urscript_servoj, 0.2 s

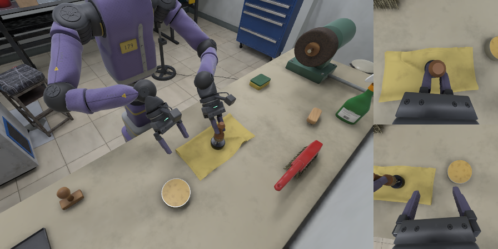R joints 61 38 -71 106 32 -71 -123, 452 -86 950, 64 11 -76, 18 -98 1, 68. L joints 48 30 -60 94 22 -63 -132, 479 82 909, 67 -12 -73, -17 -98 0, 15. Torso joints 403. Camera 727 -277 1414, -51 42 -75, 63 77 1
servoj([1.0661, 0.6687, -1.2437, 1.8567, 0.5553, -1.2347, -2.1484]) # right
rq_move(0) # right
servoj([0.8464, 0.5276, -1.0465, 1.6333, 0.3798, -1.0968, -2.3076]) # left
rq_move(200) # left
set_torso([0.403])

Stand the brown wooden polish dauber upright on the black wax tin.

servoj([0.8353, 0.5279, -1.0533, 1.6084, 0.3766, -1.0607, -2.3164]) # left
rq_move(228) # left
